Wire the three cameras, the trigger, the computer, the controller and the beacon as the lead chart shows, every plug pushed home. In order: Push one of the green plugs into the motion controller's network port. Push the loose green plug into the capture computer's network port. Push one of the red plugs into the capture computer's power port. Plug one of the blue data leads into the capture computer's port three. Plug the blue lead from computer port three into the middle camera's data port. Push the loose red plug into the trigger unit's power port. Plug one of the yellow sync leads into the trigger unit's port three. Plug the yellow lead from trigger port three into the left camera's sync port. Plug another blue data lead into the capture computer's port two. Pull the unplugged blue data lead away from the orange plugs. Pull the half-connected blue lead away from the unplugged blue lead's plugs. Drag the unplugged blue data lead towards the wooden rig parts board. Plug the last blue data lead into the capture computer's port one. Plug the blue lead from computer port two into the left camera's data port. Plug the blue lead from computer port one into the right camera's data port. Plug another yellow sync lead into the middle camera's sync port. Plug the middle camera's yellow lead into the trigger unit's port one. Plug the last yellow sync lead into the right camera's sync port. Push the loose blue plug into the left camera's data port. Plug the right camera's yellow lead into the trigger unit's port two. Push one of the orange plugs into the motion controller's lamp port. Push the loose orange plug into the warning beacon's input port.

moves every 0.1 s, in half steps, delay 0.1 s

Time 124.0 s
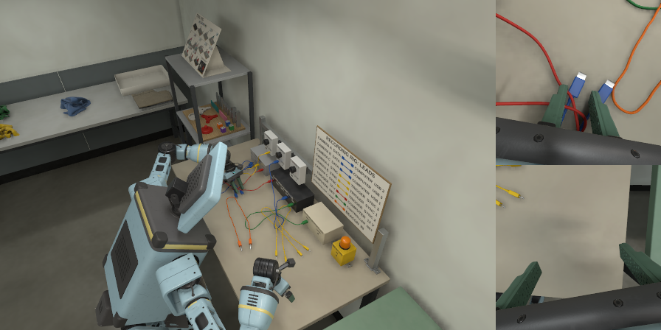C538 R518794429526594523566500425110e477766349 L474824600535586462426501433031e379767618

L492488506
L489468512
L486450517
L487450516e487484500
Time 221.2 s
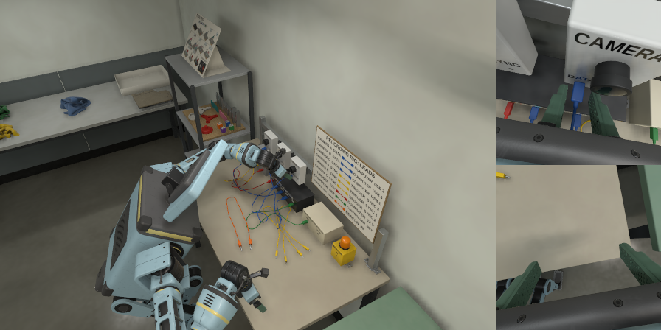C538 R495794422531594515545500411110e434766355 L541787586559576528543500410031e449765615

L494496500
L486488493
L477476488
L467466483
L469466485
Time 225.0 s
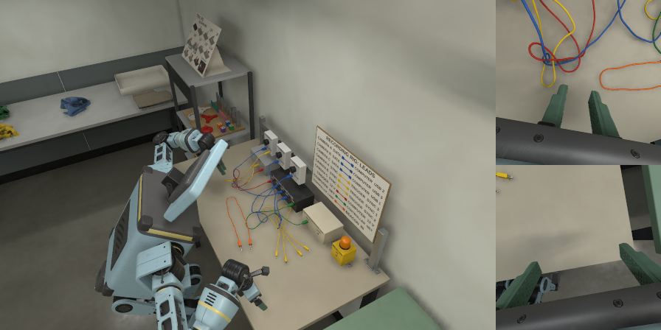C538 R496794428530594517548500412110e439766361 L452794610534594500498500400031e365766644

B495530543
B495532545
B495531543
B495528539
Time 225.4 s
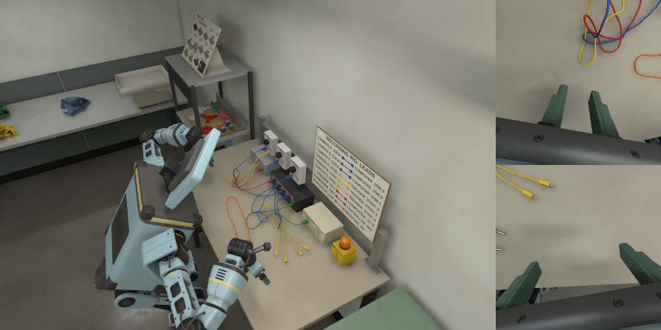C538 R498794455528594520558500419110e451766382 L431794630534594504510500401031e340766653

B496522532
B498515522
B499507510
hold
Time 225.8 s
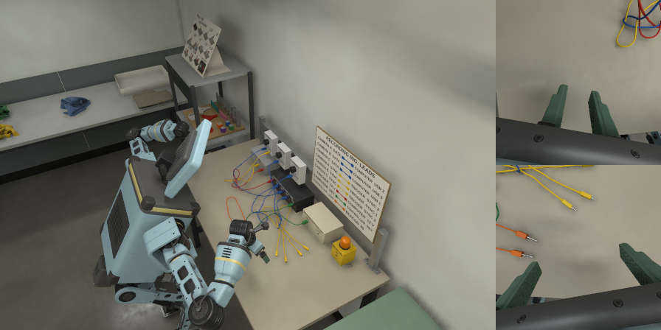C538 R497794473526594522565500424110e455766393 L416794642534594506518500402031e327766656

hold
hold
hold
hold
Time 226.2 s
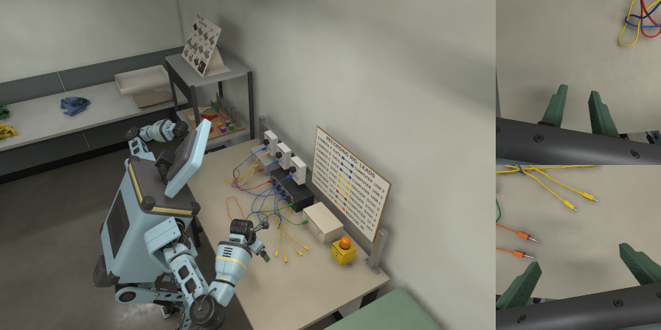C538 R498794473526594522565500424110e455766393 L416794642534594507519500402031e326766656

hold
hold
R515498508500504500460
R531496518502510499460
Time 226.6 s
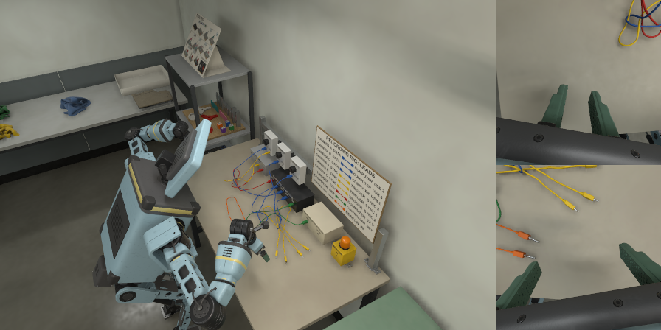C538 R499794474526594522564500423105e456766394 L416794642534594507519500402031e326766657

R546498526502518496460
R553502528500526494460
R545506525499532493460
R533508517501536492464
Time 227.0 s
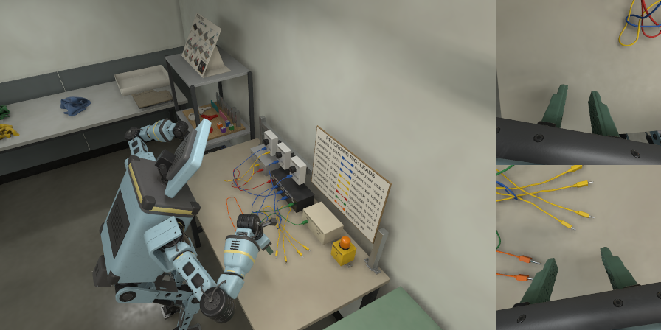C538 R509794479533593517550498413047e465764400 L416794642534594507519500402031e326766657

R525510511499538490500
R525510511498536491500
R523512512498536491500
R523512512499536493500
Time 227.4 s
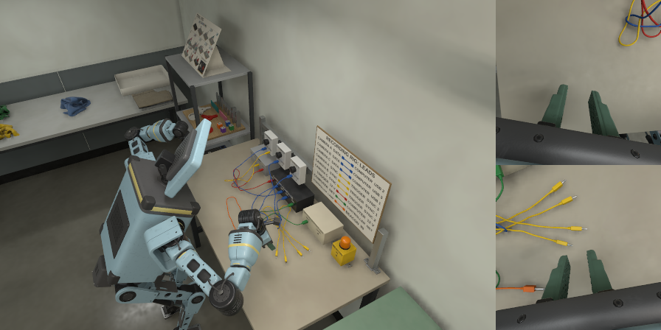C538 R514797482542591506524495403025e472763406 L416794642534594507519500402031e326766657

R523512512499536493500e530492532
R525510511498536491500e531488534
R525510511498536491500
R522510510498536491500
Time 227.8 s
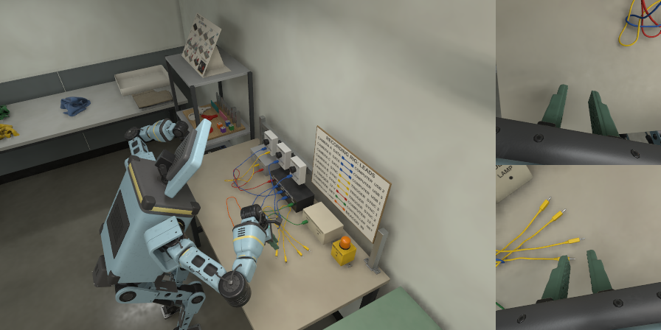C538 R519799484547588493497494400025e479761413 L416794642534594507519500402031e326765657

R522512510498536491500
R522510510499536490500
R522510510501536492500
R520512512499536493500
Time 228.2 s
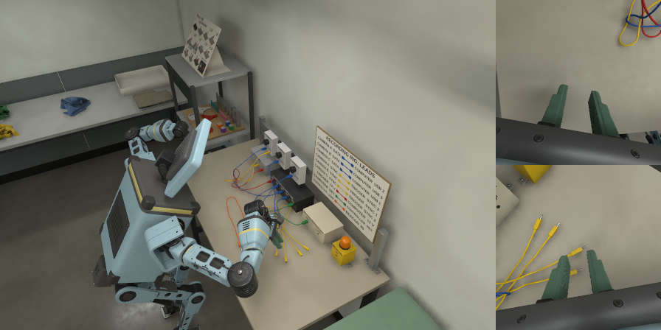C538 R524801486549585479470494405025e485762422 L416794642534594507519500402031e326766657

R520512512498536491500
R520512512498536491500e525488545
R520510512499536493500e521480543
R520508512499536493500e515476545
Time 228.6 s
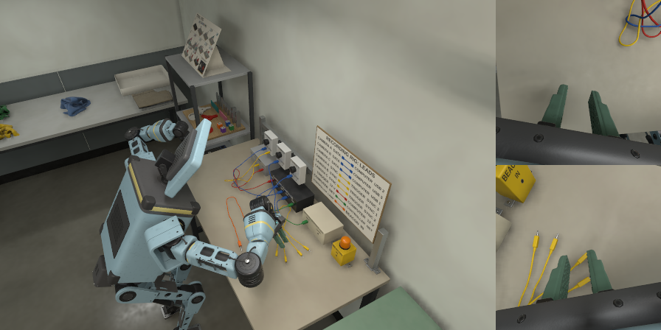C538 R528804488546582465445495417025e491760432 L416794642534594507519500402031e326766657

R519510510498536491500e516478547
R519512510498536491500e514478548
R522512513498534491500e513478549
R524516516499534493500e513482555
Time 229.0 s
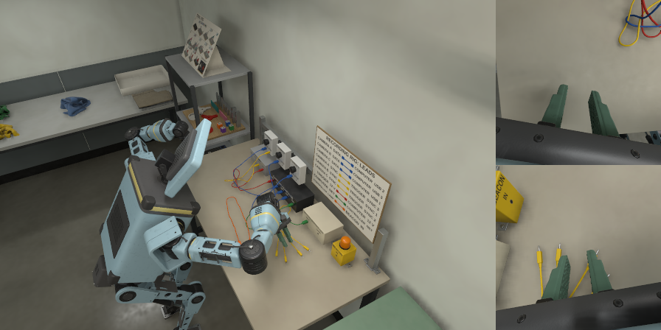C538 R533806491539579452425498434025e494755442 L416794642534594507519500402031e326765657

R538526523498530494500e513486565
R549532530499524496500e512488573
R540526526499516496500e508492559
R524516516499508498500
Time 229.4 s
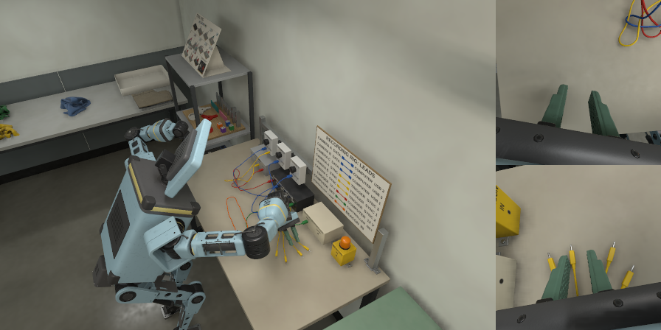C538 R541812495533577445414500449025e496753453 L416794642534594507519500402031e326766657

R511508507
hold
hold
hold
R503518500
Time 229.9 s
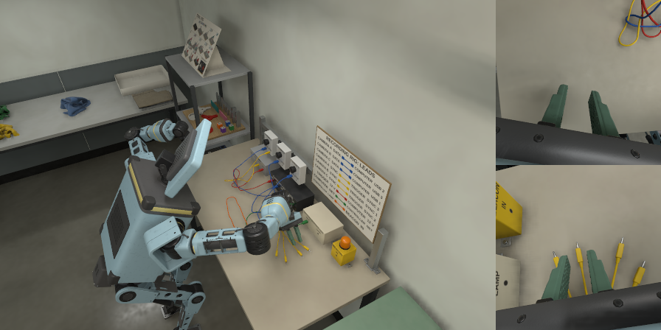C538 R543813496532577444413500451025e497753458 L416794642534594507519500402031e326766657

R506536498
R507544496
R509538495502500499500
R506532495
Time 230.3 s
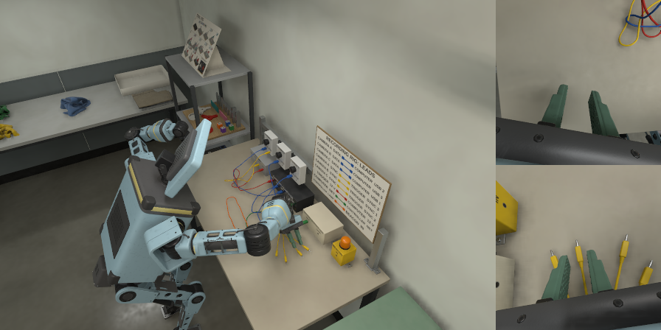C538 R544819496532577444413500451025e498757459 L416794642534594507519500402031e326766657

R505526493
R503520495
R503516495
R502510496
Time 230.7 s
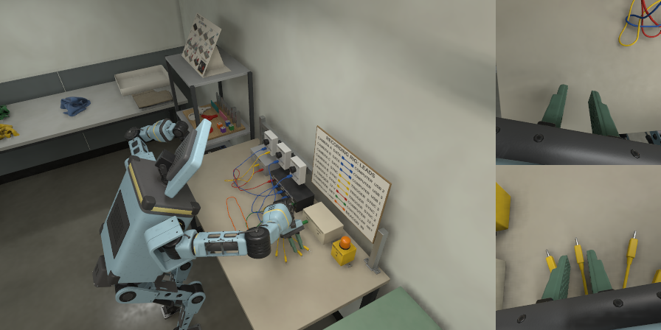C538 R545825495532577444413501451025e498760458 L416794642534594507519500402031e326766657

hold
R500500500
hold
R500500500500500500475
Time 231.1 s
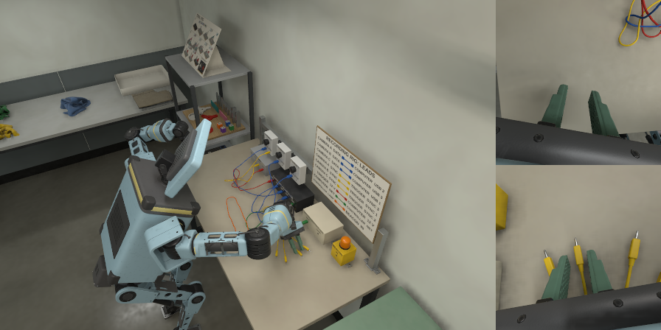C538 R545826494532577444413501450025e498761458 L416794642534594507519500402031e326766657

hold
hold
hold
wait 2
R506488485
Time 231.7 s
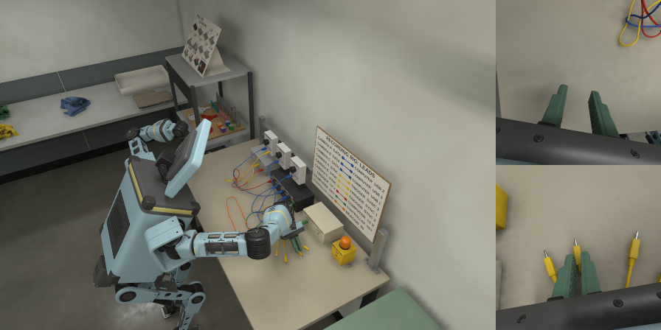C538 R545826494532577444413500450009e498761458 L416794642534594507519500402031e326766657

R511472467e495480473
R514456449e489470457
R518448438
R520446431
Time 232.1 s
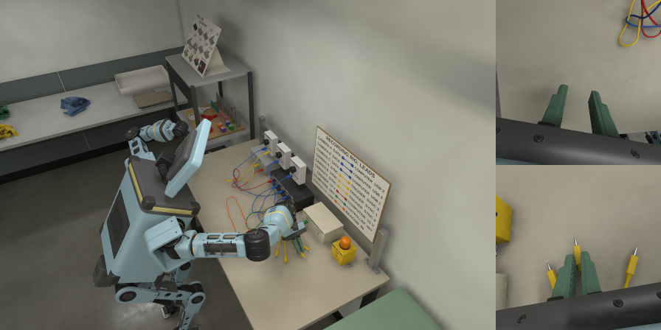C538 R548819486532577445413501450009e496756449 L416794642534594507519500402031e326766657

R520448428
R520450425
R520452425e478482446
R522452427e477482451
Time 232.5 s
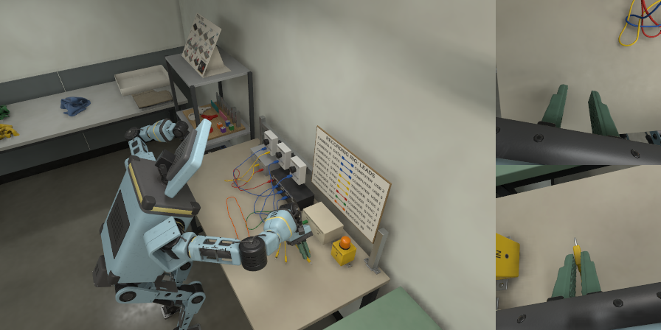C538 R551810473532577445413501450009e493753440 L416794642534594507519500402031e326766657

R522452427e477486454
R520452425498498501500
R521452422
R520452425499498498500
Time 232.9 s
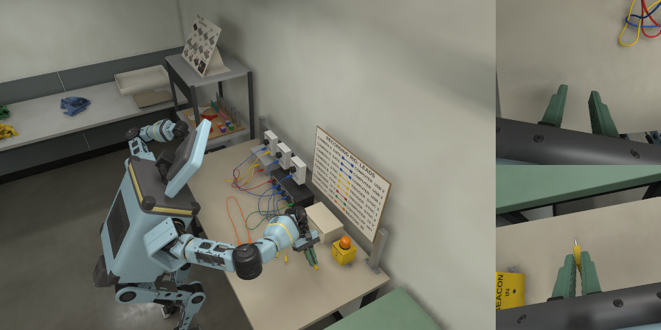C538 R556798455532577445414500449009e486750427 L416794642534594507519500402031e326766657

R520450428499498498500
R521448429500496500500
R523446431500494500500
R523446431500494500500
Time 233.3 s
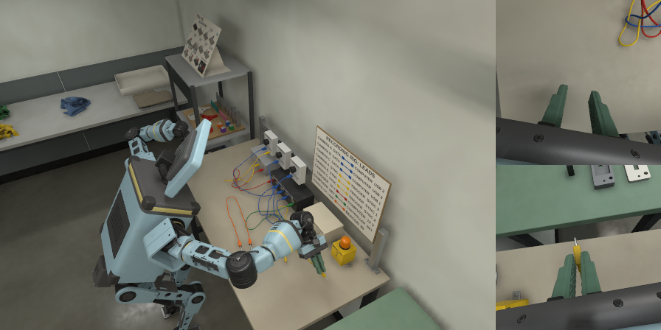C538 R560787439534577446415500447009e482750420 L416794642534594507519500402031e326766657

R520446431500494500500
R521446432499494498500
R521448435499494498500e491506487
R515462450
